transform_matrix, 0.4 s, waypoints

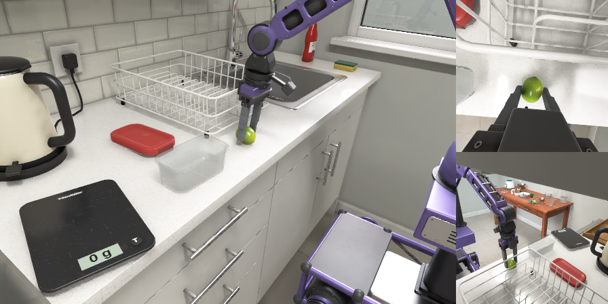R 519 172 30, 11 0 -99, 1 -100 0, 43. Camera 121 823 405, 50 -71 -50, -80 -59 5
matrix: 0.994 0.007 0.107 0.519 0.007 -1.000 0.002 0.172 0.107 -0.002 -0.994 0.030; gripper: 0.043

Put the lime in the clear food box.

matrix: 0.994 0.007 0.107 0.519 0.006 -1.000 0.002 0.175 0.107 -0.002 -0.994 0.048; gripper: 0.037
